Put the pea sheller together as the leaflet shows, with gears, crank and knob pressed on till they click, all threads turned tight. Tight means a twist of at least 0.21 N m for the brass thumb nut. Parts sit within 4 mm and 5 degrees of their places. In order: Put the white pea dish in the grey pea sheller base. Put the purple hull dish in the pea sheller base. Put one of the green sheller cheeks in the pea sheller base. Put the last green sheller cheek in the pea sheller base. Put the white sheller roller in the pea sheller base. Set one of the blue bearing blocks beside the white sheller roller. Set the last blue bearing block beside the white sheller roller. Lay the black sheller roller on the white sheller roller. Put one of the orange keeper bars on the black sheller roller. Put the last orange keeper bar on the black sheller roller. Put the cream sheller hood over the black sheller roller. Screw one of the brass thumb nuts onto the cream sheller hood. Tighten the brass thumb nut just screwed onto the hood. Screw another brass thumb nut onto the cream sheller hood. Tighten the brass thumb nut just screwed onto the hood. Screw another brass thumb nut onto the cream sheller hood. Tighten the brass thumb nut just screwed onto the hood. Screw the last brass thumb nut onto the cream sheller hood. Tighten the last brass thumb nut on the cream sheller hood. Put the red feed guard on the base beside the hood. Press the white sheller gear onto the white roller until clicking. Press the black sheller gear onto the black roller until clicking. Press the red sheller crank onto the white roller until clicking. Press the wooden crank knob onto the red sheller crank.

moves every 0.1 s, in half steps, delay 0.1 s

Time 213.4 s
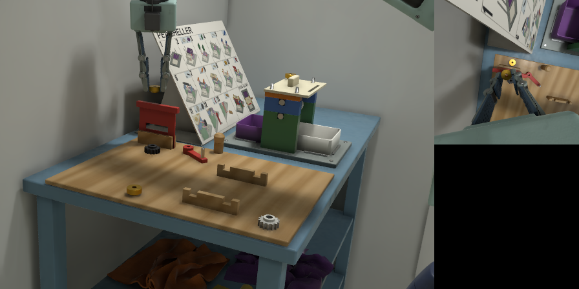C518 R474561543500599513599498514025e549478492

R606480537490434495500
R606482537492434497500
R604480538493432498500
R604480538493432498500
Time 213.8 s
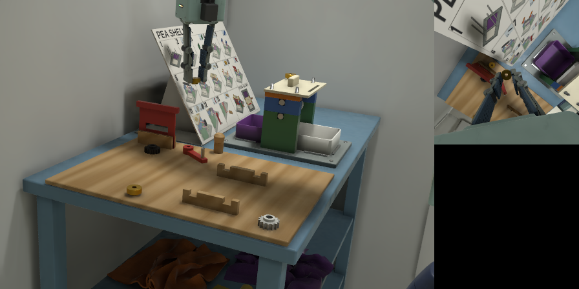C518 R497557551496600507579499561025e567461497

R604480538494434500500
R601480538496434501500
R601480538496432501500
R604480538497432503500
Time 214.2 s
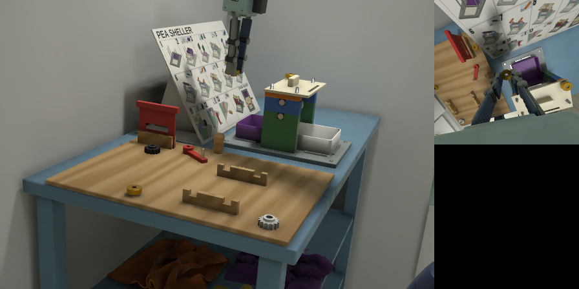C518 R520552560492600501539502592025e584453501

R606480540497432505500
R604478538497432505500
R603480537498432507500
R601482538501432507500
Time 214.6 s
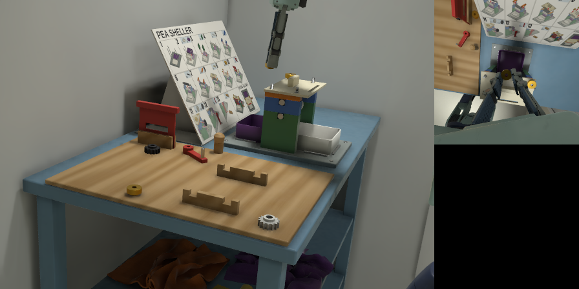C518 R542548568488599495489504599025e598449504

R600480536501436507500
R585488531501444507500
R567498526501454507500
R547516517501468504500
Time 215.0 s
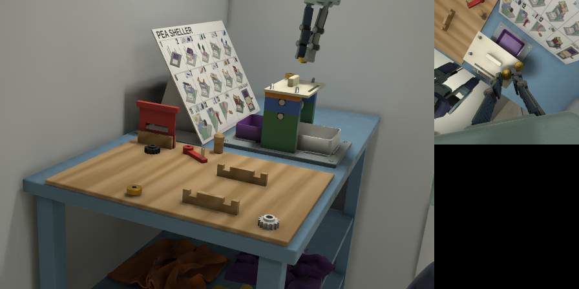C518 R560545575485598491453501588025e606448506

R528534510501480501500
R512536505
R504524502500498500500
R500512500
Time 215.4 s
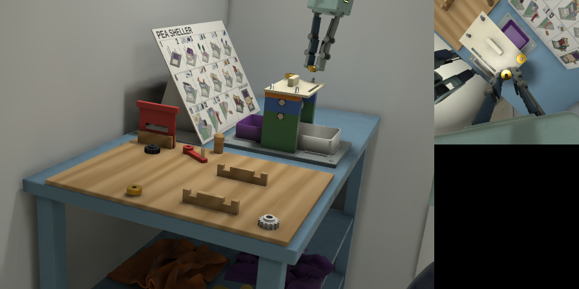C518 R565551577485598490442500581025e608450510

R500504500
hold
hold
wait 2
R500504497
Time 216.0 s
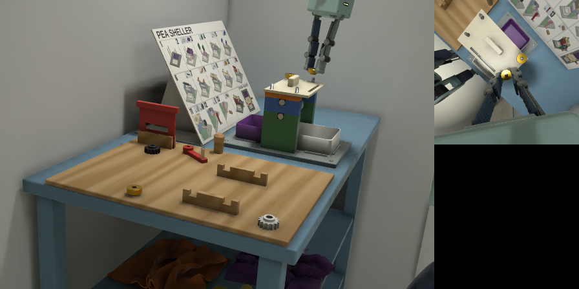C518 R565552577485598490442499581025e608450510

R502508496
R503510497
R501510499
R500510500
